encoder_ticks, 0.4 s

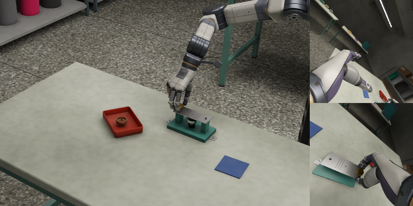R joints -43 59 42 110 51 -61 29, 387 -584 89, -1 0 -100, 89 -45 -1, 34, tips 15 22 124, 23 72 126, 6 71 126, -10 41 63, -22 40 56. L joints 31 17 -9 89 93 -53 29, 633 84 284, -8 -100 0, -99 8 -7, 96, tips 15 12 123, 21 -106 124, 4 -106 125, -13 -107 122, -28 -104 102. Torso joints 723. Base. Camera 1983 -362 1082, -84 -17 -52, -22 97 4
1557,2724,2531,3303,2625,1359,2382,34,15,22,124,23,72,126,6,71,126,-10,41,63,-22,40,56,2401,2246,1949,3056,3102,1447,2383,96,15,12,123,21,-106,124,4,-106,125,-13,-107,122,-28,-104,102,723,0,0,2048

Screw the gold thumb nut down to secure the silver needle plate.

1545,2774,2557,3130,3088,1395,1652,34,15,22,124,23,71,126,6,71,126,-10,40,66,-22,40,59,2402,2246,1949,3055,3101,1447,2382,96,15,12,123,21,-106,124,4,-106,125,-13,-107,122,-28,-104,102,723,0,0,2048
